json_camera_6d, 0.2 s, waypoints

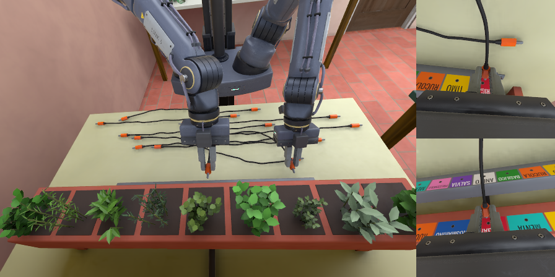R 0 68 483, 6 88 46, 99 -1 -11, 14. L 259 73 580, 10 88 46, 99 -8 -6, 14. Base. Camera 583, -10 -61 -78
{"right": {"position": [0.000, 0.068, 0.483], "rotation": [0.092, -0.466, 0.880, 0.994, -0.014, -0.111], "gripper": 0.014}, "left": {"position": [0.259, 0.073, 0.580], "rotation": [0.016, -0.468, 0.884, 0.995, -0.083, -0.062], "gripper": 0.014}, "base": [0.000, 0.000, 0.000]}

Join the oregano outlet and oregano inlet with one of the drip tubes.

{"right": {"position": [0.000, 0.072, 0.482], "rotation": [0.060, -0.458, 0.887, 0.995, -0.045, -0.091], "gripper": 0.000}, "left": {"position": [0.259, 0.078, 0.585], "rotation": [0.049, -0.464, 0.884, 0.996, -0.049, -0.081], "gripper": 0.000}, "base": [0.000, 0.000, -0.001]}
